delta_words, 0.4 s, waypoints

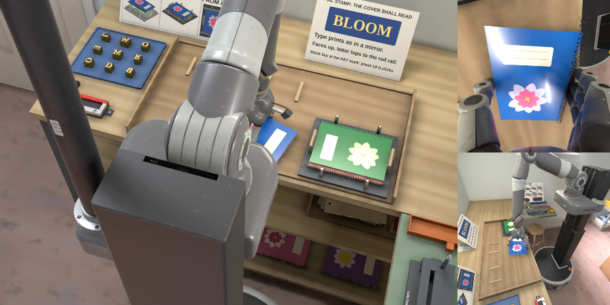R 58 1270 992, -1 100 -1, -53 -1 -85, 150, tips 0 -88 176, 30 86 179, 0 86 178, -30 86 178. Base. Camera 1303, -1 81 59, 100 1 0

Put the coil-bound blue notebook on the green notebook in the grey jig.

R left 4 down 2 near 18 tipaway 1 ccw 13 close 14t500521505i500490503m500488503r500488503 B500500500
